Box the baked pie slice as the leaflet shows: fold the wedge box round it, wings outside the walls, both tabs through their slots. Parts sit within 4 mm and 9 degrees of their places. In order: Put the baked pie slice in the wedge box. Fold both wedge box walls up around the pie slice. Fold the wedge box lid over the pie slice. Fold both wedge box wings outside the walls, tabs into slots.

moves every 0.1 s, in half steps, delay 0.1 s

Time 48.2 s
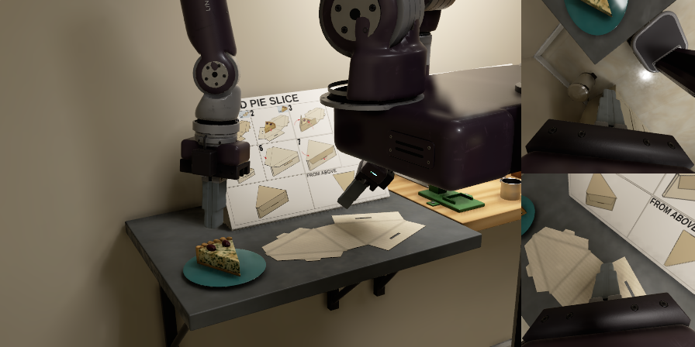C518 R538622552443579521527495596000e577507533 L477592460493600494591504459000e480465463

L534508550513518487500e524510514
L538508557515520487500
L546512574518524485500
L556518589523526484500
L561522595526528484500
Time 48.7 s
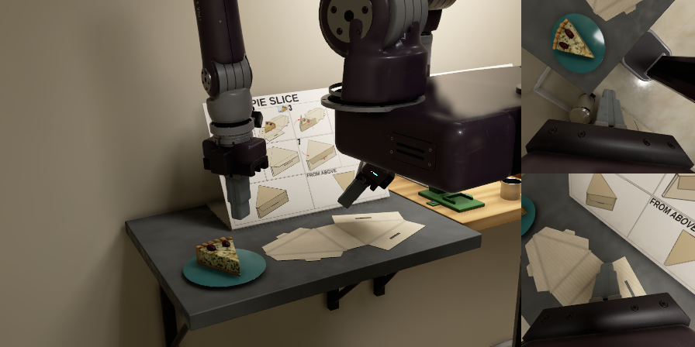C518 R538621552443579521527494596000e577507533 L487595477505600505581499442000e484468472

L562520596530528486500
L560518596531526487500
L557520596532526491500
L554522598533526496500
L551528598534524497500
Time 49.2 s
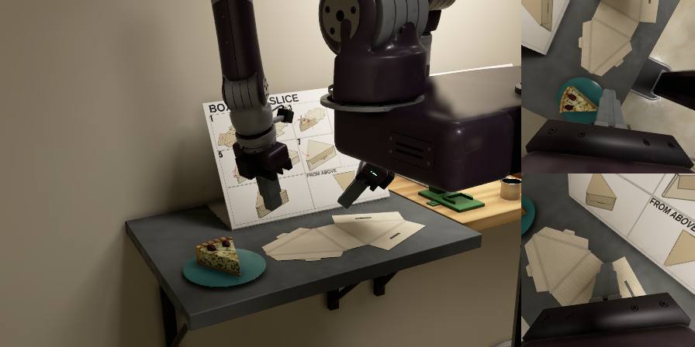C518 R538621552443579521527495596000e577507533 L502602505518594528563511423000e491478490

L548538598535522502500
L542550587534520503500
L533562571529516504500
L523564549521510503500
L511558525513506503500
